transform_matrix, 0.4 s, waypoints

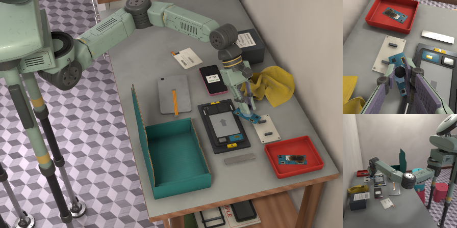R 799 -237 74, 19 -54 -82, -96 -29 -3, 17. Base. Camera 329 -1313 1303, 13 67 -73, 97 -24 -5
matrix: 0.218 -0.958 0.188 0.799 -0.790 -0.287 -0.542 -0.237 0.573 -0.030 -0.819 0.074; gripper: 0.017
base: 0.000 0.000 0.000

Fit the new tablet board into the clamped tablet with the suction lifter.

matrix: 0.555 -0.725 0.407 0.762 -0.606 -0.688 -0.399 -0.201 0.570 -0.025 -0.822 0.075; gripper: 0.000
